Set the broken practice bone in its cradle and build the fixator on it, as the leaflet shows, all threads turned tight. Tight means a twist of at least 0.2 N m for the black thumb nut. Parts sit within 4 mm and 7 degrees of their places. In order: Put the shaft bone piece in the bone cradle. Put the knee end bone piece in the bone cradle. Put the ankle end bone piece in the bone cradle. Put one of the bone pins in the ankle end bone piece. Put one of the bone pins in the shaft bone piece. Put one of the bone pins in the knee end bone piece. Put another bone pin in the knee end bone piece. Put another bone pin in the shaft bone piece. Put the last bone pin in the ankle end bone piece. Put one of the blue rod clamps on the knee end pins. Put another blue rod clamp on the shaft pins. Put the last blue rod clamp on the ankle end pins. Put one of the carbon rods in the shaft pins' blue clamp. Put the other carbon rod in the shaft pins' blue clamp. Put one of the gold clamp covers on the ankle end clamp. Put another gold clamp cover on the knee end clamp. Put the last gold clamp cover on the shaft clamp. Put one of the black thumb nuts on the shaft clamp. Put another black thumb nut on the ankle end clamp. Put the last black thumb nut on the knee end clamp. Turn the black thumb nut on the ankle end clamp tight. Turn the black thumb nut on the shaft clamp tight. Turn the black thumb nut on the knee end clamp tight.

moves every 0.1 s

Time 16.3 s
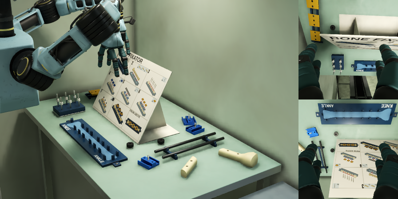C522 R470631640500600500446500584112t519434631i519566631m481566631r481434631e466575563 L468638726500600500554500416112t519566631i519434631m481434631r481566631e393597734

R499500500t500501500i500499500m500499500r500501500 L499499500
Rt500512500i500488500m500488500r500512500
hold
R499499499t500511500i500489500m500489500r500511500 L498500499
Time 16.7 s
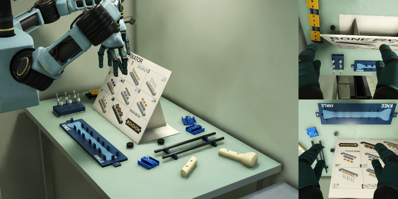C522 R470631640500600500446500584095t519445631i519556632m481556632r481444632e466575564 L468638726500600500554500416112t519566631i519434631m481434631r481566631e393597734

Rt500510499i500490499m500490499r500510499
Rt500511500i500490500m500490500r500510500
Rt500511500i500489500m500489500r500511500
Rt500512500i500489500m500489500r500511500
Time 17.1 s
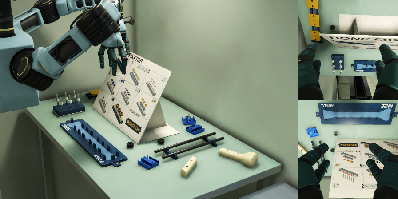C522 R470631640500600500446500584071t519457631i519545631m481545631r481455631e466575563 L468638726500600500554500416112t519566631i519434631m481434631r481566631e393598734

Rt500512500i500489500m500489500r500511500
Rt500511500i500489500m500489500r500511500
Rt500505500i500490500m500490500r500510500
Rt500504500i500495500m500495500r500505500
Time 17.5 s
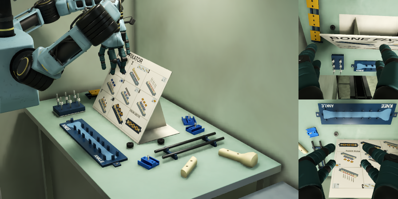C522 R470631640500600500446500584049t519468631i519533632m481533632r481467632e466575563 L468638726500600500554500416112t519566631i519434631m481434631r481566631e393598734

hold
Rt500507499i500492499m500492499r500508499
Rt500501499i500498499m500498499r500502499
Rt500499500i500499500m500499500r500501500
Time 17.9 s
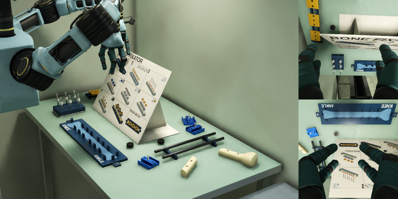C522 R470631640500600500446500584040t519472631i519529631m481529631r481471631e466575563 L468638726500600500554500416112t519566631i519434631m481434631r481566631e393598734

hold
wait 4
R497499499
hold
hold
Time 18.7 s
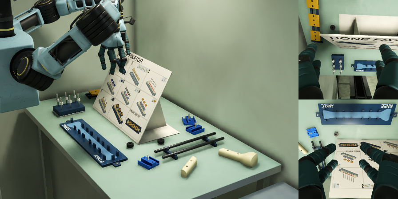C522 R469631640500600500446500584044t519470631i519530631m481530631r481470631e465575563 L468638726500600500554500416112t519566631i519434631m481434631r481566631e393598734

hold
R499500500
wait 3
R501499499501498500500
R504499498501496500500
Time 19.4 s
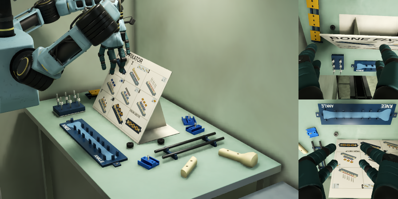C522 R469631640500600500446500584044t519470631i519530631m481530631r481470631e466575563 L468638726500600500554500416112t519566631i519434631m481434631r481566631e393598734

R508499497502493500500e499501496
R512499496503490500500e498500495
R516499496504486500500e496499492
R520499494505483499500e496501490
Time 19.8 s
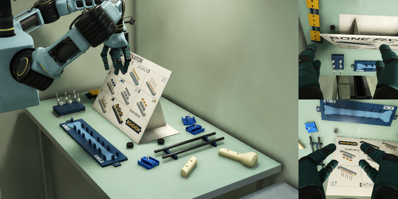C522 R473631639499600503437497578044t519470631i519530631m481530631r481470631e465576561 L468638726500600500554500416112t519566631i519434631m481434631r481566631e393597734

R523500492506480498500e496503487
R527500490507477497500e495504485
R531500488508473496500e495504483
R535500485509470495500e494505482
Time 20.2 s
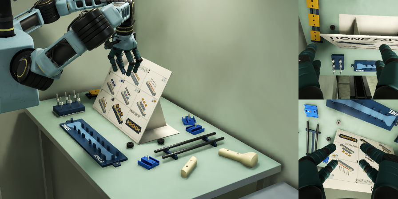C522 R482631636499599511420493559044t519470631i519530631m481530631r481470631e463577556 L468638726500600500554500416112t519566631i519434631m481434631r481566631e393598734

R537501482509468493500e494507480
R539502479510466491500e493508480
R541504476510464489500e493510479
R542506473510462486500e493512478
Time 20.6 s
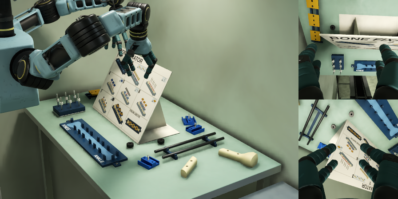C522 R496632630501597523403496524044t519470631i519530631m481530631r481470631e461580549 L468638726500600500554500416112t519566631i519434631m481434631r481566631e393598735

R542508470509460484500e493514478
R542511468509458481500e493515479
R541514466508457478500e493517480
R540518464507457476500e493518480
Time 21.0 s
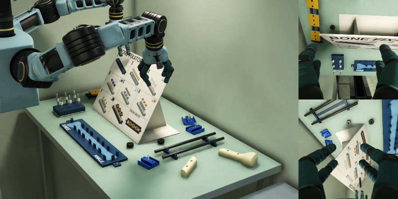C522 R510635620506593536404515477044t519470631i519530631m481530631r481470631e458585541 L468638726500600500554500416112t519566631i519434631m481434631r481566631e393598735

R538521463505457474500e494520481
R535525463503457472500e495521483
R532529464502457471500e496522485
R529532466500458470500e496523486
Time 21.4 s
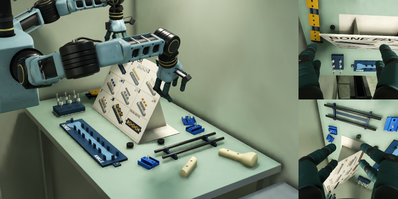C522 R523643608513588546435542437044t519470631i519530631m481530631r481470631e456593534 L468638726500600500554500416112t519566631i519434631m481434631r481566631e393598734

R526535468498458469500e497523488
R522537470497459469500e498523490
R518539473495460469500e499525491
R515540476494461470500e500525493
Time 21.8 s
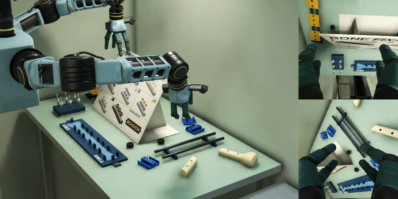C522 R532656598519583552488555417044t519470631i519530631m481530631r481470631e455601530 L468638726500600500554500416112t519566631i519434631m481434631r481566631e393598735

R512541480493462470500
R509541483492464471500
R507539486492466472500
R504537489491468474500
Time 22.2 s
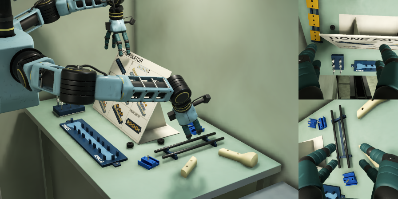C522 R536669592524580555541543419044t519470631i519530631m481530631r481470631e455608529 L468638726500600500554500416112t519566631i519434631m481434631r481566631e393598735

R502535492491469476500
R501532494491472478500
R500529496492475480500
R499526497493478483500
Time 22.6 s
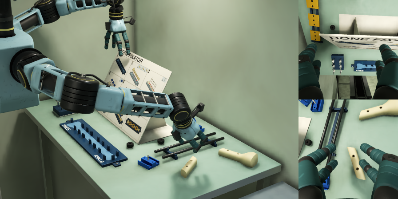C522 R538681589526579555574521436044t519470631i519530631m481530631r481470631e456614529 L468638726500600500554500416112t519566631i519434631m481434631r481566631e393598735

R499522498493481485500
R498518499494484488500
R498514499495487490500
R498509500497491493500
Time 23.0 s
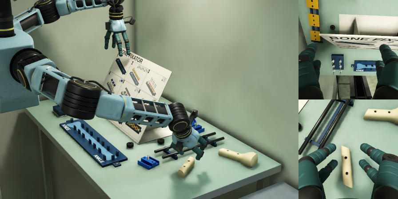C522 R538688589527579555587504451044t519470631i519530631m481530631r481470631e457618529 L468638726500600500554500416112t519566631i519434631m481434631r481566631e393598735

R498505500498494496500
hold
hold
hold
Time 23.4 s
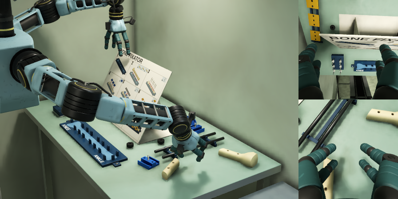C522 R538689589527579555590500456044t519470631i519530631m481530631r481470631e457619529 L468638726500600500554500416112t519566631i519434631m481434631r481566631e393598735

hold
hold
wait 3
R498491500 Lt500492500i500508500m500508500r500492500
R497482501 Lt500488500i500512500m500512500r500488500
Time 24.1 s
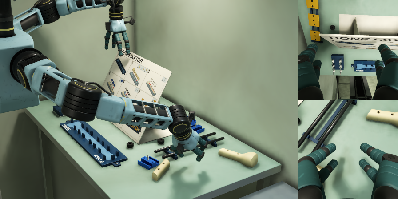C522 R538688589527579555590500456044t519470631i519530631m481530631r481470631e457619529 L468638726500600500554500416108t519562631i519437631m481437631r481563631e393598735

R493467503498500501500 Lt500488500i500512500m500512500r500488500
R487457506495500502500 Lt500489500i500511500m500511500r500489500
R477454511488500505500 Lt500489500i500511500m500511500r500489500
R465459518482500509500 Lt500489500i500511500m500511500r500489500
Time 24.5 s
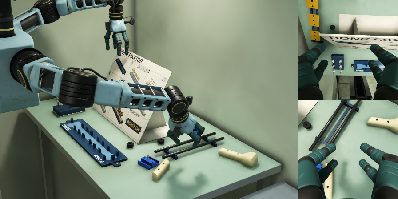C522 R533675591524584549590500456044t519470631i519530631m481530631r481470631e455609528 L468638726500600500554500416080t519547631i519451631m481451631r481549631e393598735

R455471523476500512500e504488505 Lt500489500i500511500m500511500r500489500
R450482525473500513500e512488512 Lt500489500i500511500m500511500r500489500
R449491525472500513500 Lt500489500i500511500m500511500r500489500
R449496525473500513500 Lt500495500i500511500m500511500r500489500
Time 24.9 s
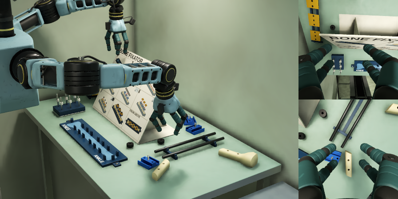C522 R518670598511597521590499455044t519470631i519530631m481530631r481470631e458603532 L468638726500600500554500416055t519534631i519463631m481463631r481537631e393598734

R454499524476500511500 Lt500495500i500505500m500505500r500495500
R461500521481499510500 Lt500497500i500505500m500505500r500495500
R475500513 Lt500493498i500508498m500508498r500492498
R486500507495500504500 Lt500499499i500501499m500502499r500499499
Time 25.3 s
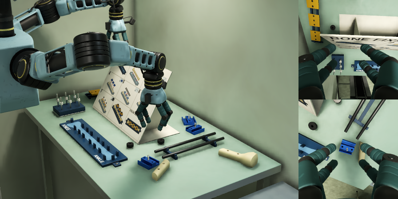C522 R506670605501600501590499456044t519470631i519530631m481530631r481470631e464589544 L468638726500600500554500416042t519529631i519471631m481471631r481529631e393598734

R495500501 L499499499i500501500m500501500r500499500
Lt500502501
hold
hold
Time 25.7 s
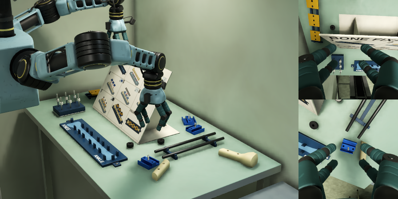C522 R506670604500600500590500456044t519470631i519530631m481530631r481470631e464589545 L468638726500600500554500416044t519530631i519470631m481470631r481530631e393598734

hold
hold
L497499500
L496499500
hold
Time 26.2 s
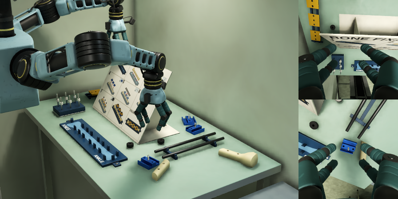C522 R506670604500600500590500456044t519470631i519530631m481530631r481470631e464589545 L467638726500600500554500416044t519530631i519470631m481470631r481530631e393598735

hold
hold
hold
Le499490497
Le498479493
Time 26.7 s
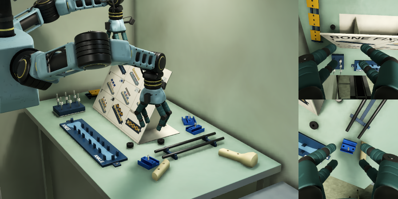C522 R506670604500600500590500456044t519470631i519530631m481530631r481470631e464589545 L467638726500600500554500416044t519530631i519470631m481470631r481530631e392597735

Le496471490
R498499500 Le497470487
Le498470484
Le499471481
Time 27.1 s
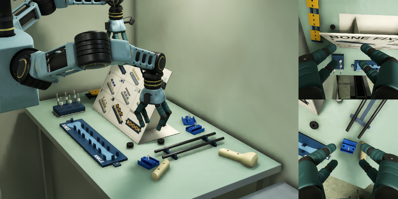C522 R506670604500600500590500456044t519470631i519530631m481530631r481470631e464589545 L467638725500600500554500416044t519530631i519470631m481470631r481530631e391587731

Le500475481
hold
hold
hold
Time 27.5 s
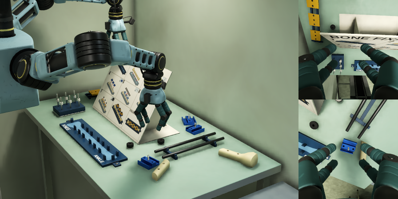C522 R506670604500600500590500456044t519470631i519530631m481530631r481470631e464589545 L467638726500600500554500416044t519530631i519470631m481470631r481530631e390580726

hold
L498500491500506498500
L498500481501514496500
L497499467501523493500
L496499457501530490500e488491503
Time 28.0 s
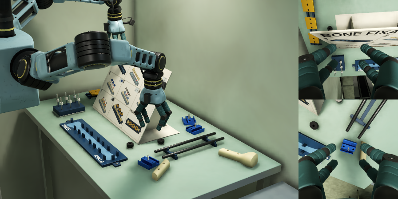C522 R506670605500600500590500456044t519470631i519530631m481530631r481470631e464589545 L467638721504600501543499410044t519530631i519470631m481470631r481530631e389579727

L496499450499535488500e488492504
L496500446498538488500
L496500446496539488500
L497500446495539488500
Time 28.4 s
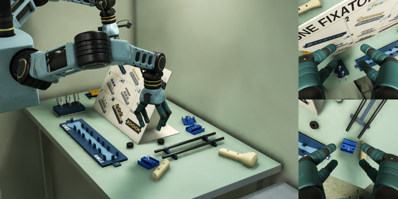C522 R506670604500600500590500456044t519470631i519530631m481530631r481470631e464589545 L467638703516599496502495400044t519530631i519470631m481470631r481530631e385577728

L497500446494539489500
L497500445493539490500
L497500445491539490500
L498500445490539491500e514518503
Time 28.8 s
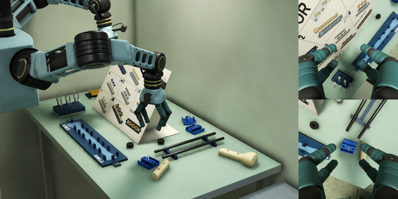C522 R506670604500600500590500456044t519470631i519530631m481530631r481470631e464588545 L466638684522595480457491410044t519530631i519470631m481470631r481530631e386580730

L498504446489539492500e519521500
L499508446488539494500e525526497
L499515446487539495500e531532494
L499522445487539497500e535538489
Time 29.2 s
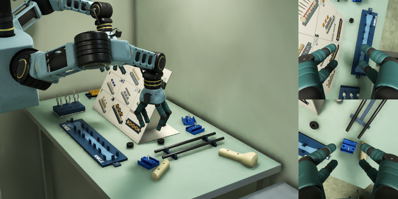C522 R506670604500600500590500456044t519470631i519530631m481530631r481470631e464589545 L466640666516590460422486439044t519530631i519470631m481470631r481530631e393588730

L499530445486539498500e539544483
L499537446487539499500e541547475
L500543448487537500500e541549467
L499545451488534501500
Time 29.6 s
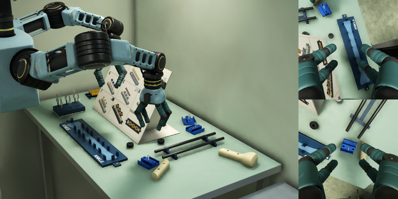C522 R506670604500600500590500456044t519470631i519530631m481530631r481470631e464588545 L466651647494583445403481482044t519530631i519470631m481470631r481530631e406602722

L499541460490528501500
L498533469493521501500
L498520482496513501500
L498510492498506500500
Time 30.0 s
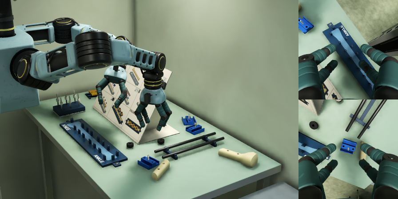C522 R506670604500600500590500456044t519470631i519530631m481530631r481470631e464588545 L465663635476577441403479511044t519530631i519470631m481470631r481530631e414614710

hold
hold
hold
hold
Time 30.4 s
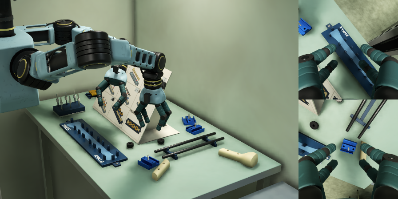C522 R506670605500600500590500456044t519470631i519530631m481530631r481470631e464588545 L465664635475577441403479513044t519530631i519470631m481470631r481530631e415615710

B502497497
B508490489
B517479476
B525468464
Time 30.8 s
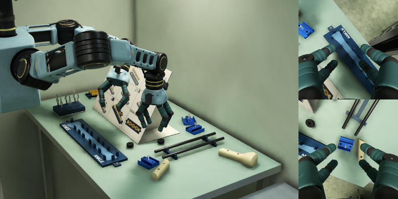C522 R508669599501600500588499453044t519470631i519530631m481530631r481470631e467588541 L469664631474577441403480516044t519530631i519470631m481470631r481530631e422615706

L504501497 B532458454
B536452448
B538449445
B537450445
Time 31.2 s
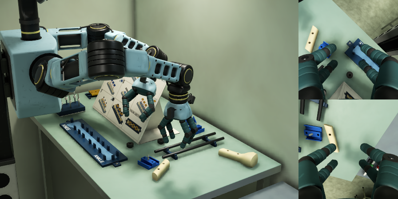C522 R527670570500600500581500441044t519470631i519530631m481530631r481470631e475588518 L493664607465577446407479530044t519530631i519470631m481470631r481530631e456615689

B535453448
B531459454
B525467464
B517478475
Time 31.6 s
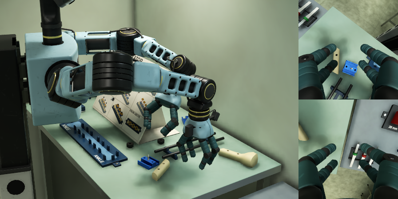C522 R539670540500600500572500430044t519470631i519530631m481530631r481470631e480588497 L510664581459577451412479542044t519530631i519470631m481470631r481530631e484615669

B508490488
hold
hold
hold
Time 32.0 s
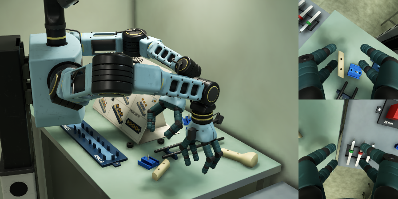C522 R539669537501600500570500429044t519470631i519530631m481530631r481470631e481588493 L511664579458577452412479544044t519530631i519470631m481470631r481530631e488615666

hold
hold
hold
hold
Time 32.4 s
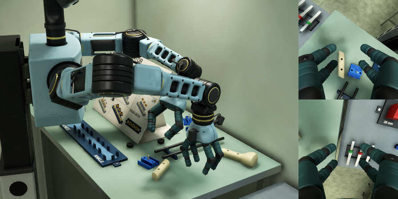C522 R540670536500600500570500429044t519470631i519530631m481530631r481470631e481588493 L512664578457577452413479544044t519530631i519470631m481470631r481530631e488615665

hold
L497512502
L498527502
L499546502
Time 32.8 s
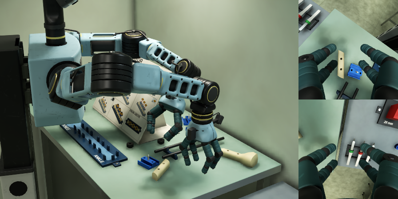C522 R539670536500600500570500429044t519470631i519530631m481530631r481470631e481588494 L511667578458577452413479544044t519530631i519470631m481470631r481530631e488617665

L499556503
L498555503
L498547503
L498529502
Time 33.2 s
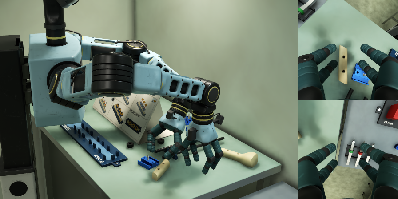C522 R539670536500600500570500429044t519470631i519530631m481530631r481470631e481588493 L511685579457577452413479544044t519530631i519470631m481470631r481530631e487626664

L498515501
hold
hold
hold
